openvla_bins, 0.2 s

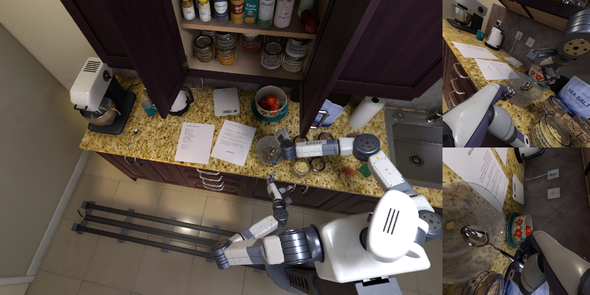R 361 -52 1368, 57 -3 82, -61 -69 39, 0, tips 18 35 106, 19 54 107, 7 44 69, -10 41 61, -22 40 55. L 330 176 1311, 62 -46 64, 75 58 -32, 96, tips 15 13 123, 21 -105 124, 4 -106 125, -13 -107 122, -28 -104 102. Base. Camera 1389, -6 -42 -91

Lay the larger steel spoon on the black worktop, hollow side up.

137 126 130 112 107 138 0 128 128 128 128 128 128 128 128 128 128 128 128 128 128 128 128 128 128 128 128 128 254 128 128 128 128 128 128 128 128 128 128 128 128 128 128 128 128 128 128
